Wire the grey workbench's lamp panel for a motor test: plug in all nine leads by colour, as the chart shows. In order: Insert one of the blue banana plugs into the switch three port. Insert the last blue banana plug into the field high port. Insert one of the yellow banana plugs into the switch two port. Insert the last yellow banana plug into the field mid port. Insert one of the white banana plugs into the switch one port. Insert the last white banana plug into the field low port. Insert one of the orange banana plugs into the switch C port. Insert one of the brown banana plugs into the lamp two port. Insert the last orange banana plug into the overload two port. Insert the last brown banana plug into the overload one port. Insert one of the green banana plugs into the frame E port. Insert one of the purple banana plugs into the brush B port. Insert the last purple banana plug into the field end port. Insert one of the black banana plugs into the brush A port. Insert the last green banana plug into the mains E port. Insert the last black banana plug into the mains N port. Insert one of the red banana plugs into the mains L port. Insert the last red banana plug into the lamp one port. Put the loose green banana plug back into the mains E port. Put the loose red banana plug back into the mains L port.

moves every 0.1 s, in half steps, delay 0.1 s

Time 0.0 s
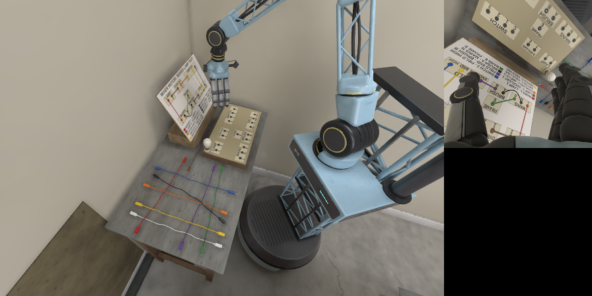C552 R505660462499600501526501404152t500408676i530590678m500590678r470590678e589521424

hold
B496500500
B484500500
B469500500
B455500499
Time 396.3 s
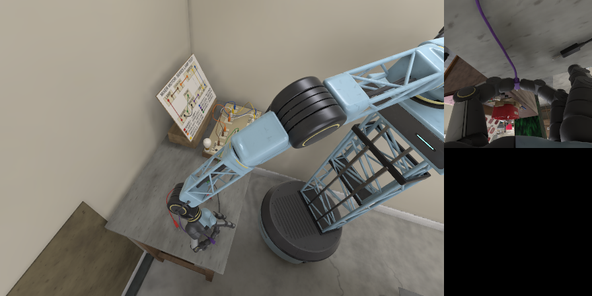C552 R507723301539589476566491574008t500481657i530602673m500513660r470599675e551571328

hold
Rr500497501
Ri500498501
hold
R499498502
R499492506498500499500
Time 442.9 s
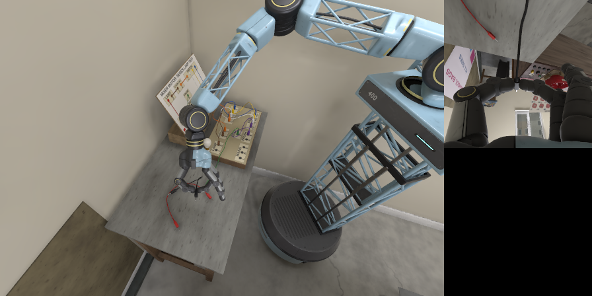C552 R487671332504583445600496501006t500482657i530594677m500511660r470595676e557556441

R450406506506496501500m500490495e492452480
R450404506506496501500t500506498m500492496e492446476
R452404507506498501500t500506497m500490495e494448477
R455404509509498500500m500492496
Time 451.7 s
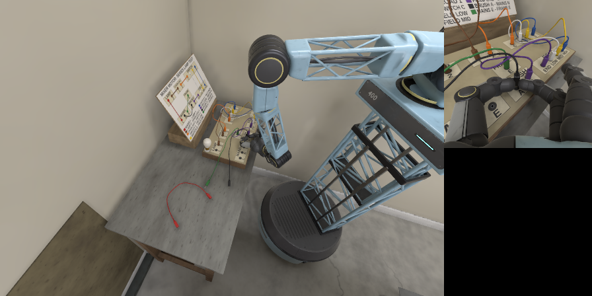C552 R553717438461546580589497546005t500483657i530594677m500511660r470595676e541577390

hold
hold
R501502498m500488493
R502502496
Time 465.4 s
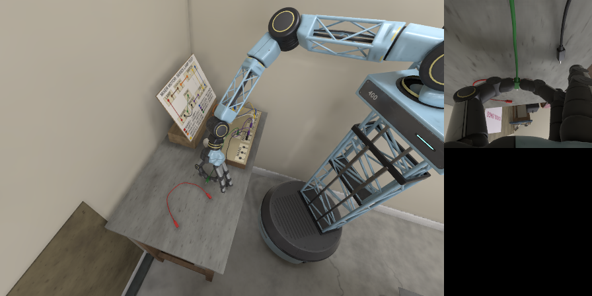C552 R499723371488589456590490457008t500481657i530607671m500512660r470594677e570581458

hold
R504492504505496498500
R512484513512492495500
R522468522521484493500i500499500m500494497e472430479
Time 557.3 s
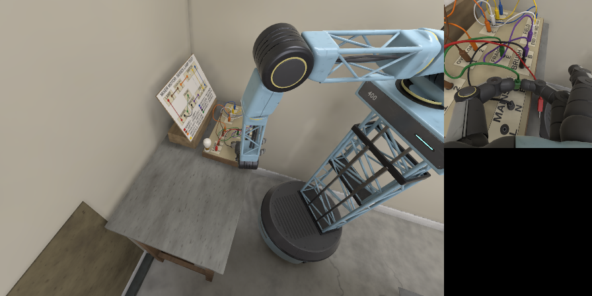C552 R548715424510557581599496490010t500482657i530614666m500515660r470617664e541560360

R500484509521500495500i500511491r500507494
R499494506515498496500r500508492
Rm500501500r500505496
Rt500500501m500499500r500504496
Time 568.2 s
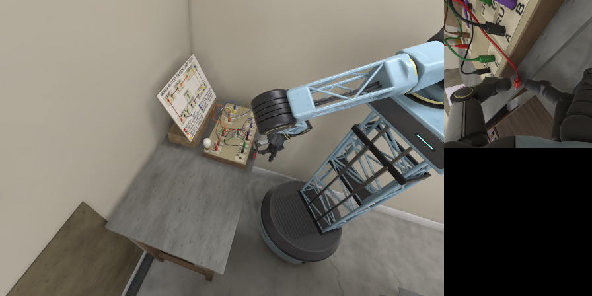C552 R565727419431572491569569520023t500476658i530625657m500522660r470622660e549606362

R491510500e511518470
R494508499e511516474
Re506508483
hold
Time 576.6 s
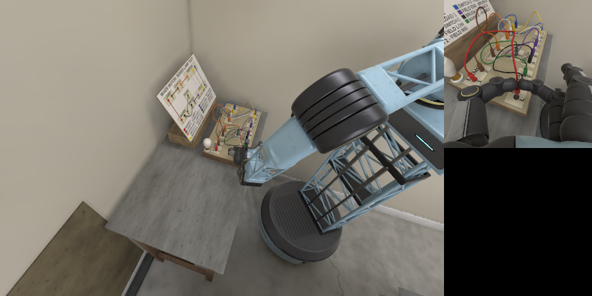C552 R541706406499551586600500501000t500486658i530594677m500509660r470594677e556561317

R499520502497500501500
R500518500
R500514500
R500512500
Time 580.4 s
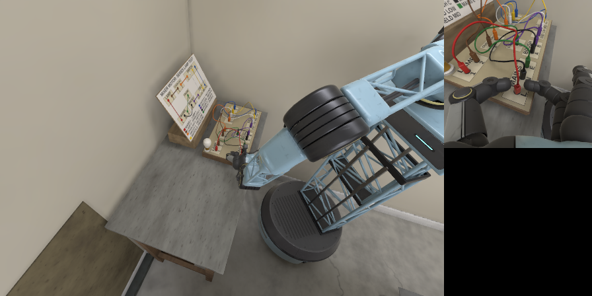C552 R541716406499552585600500501037t500469658i530617663m500530660r470620661e556568318

R499488488m500505500r500505496
R499486479t500498500
R498480463
R499472453i500501499
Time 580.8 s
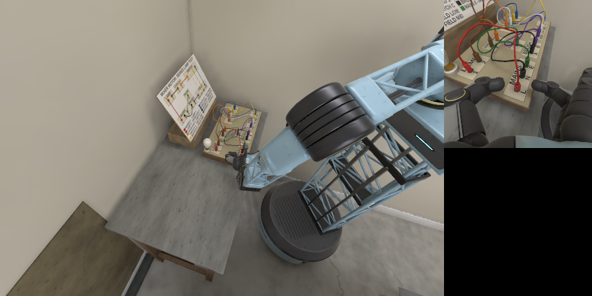C552 R541713402499552585600500501049t500463658i530624658m500535660r470625657e557565316

R498460441
R498448436
R496432433
R498420438
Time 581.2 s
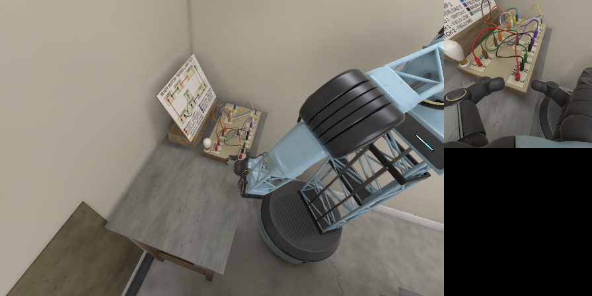C552 R541702389499552585600501501049t500463658i530623658m500535660r470625657e560553311

R498410445
R498404452
R498402456
R497410461
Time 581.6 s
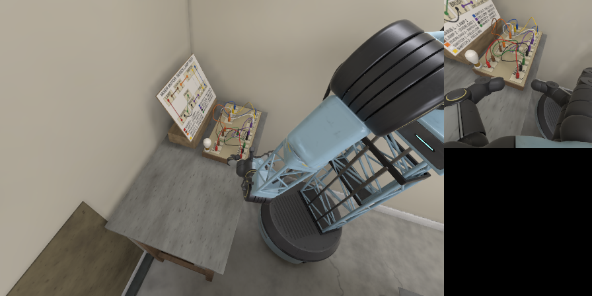C552 R541683379498553585600501501049t500463658i530623658m500535660r470625657e565534309

R499430470
R499454479
R500478491
R499492497
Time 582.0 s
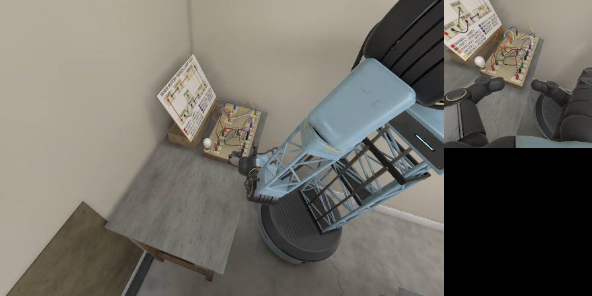C552 R541672374499552585600501501049t500463658i530623658m500535660r470625657e568523310

hold
hold
hold
hold
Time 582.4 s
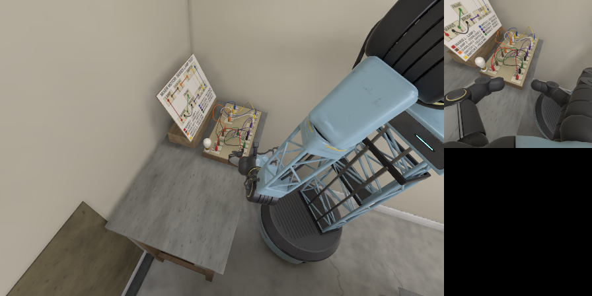C552 R541672374499552585600501501049t500463658i530623658m500535660r470625657e568524310

hold
hold
hold
hold
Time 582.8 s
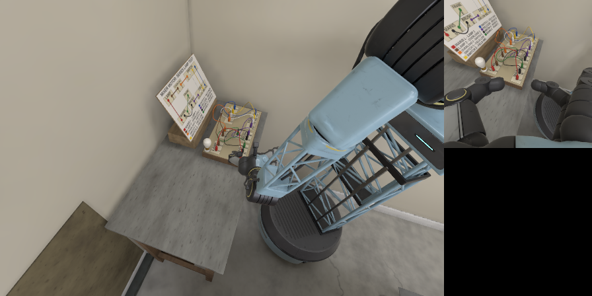C552 R541672374499552585600501501049t500463658i530623658m500535660r470625657e568524310

done
